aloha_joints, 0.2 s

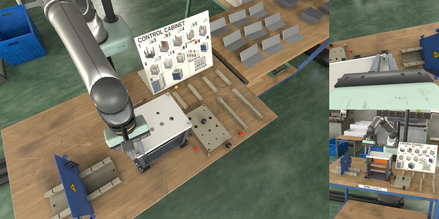R joints 16 51 21 54 -20 55 7, 792 -84 242, 37 -3 -93, -8 -100 0, 21. Torso joints 591. Base. Camera 935 -81 750, -40 26 -88, 52 86 2
[0.280, 0.891, 0.368, 0.948, -0.341, 0.965, 0.127, 0.19, 0.591, 0.000, 0.000, 0.000]

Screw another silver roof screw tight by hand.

[0.376, 0.947, 0.525, 0.886, -0.309, 1.027, -0.313, 0.19, 0.591, 0.000, 0.000, 0.000]
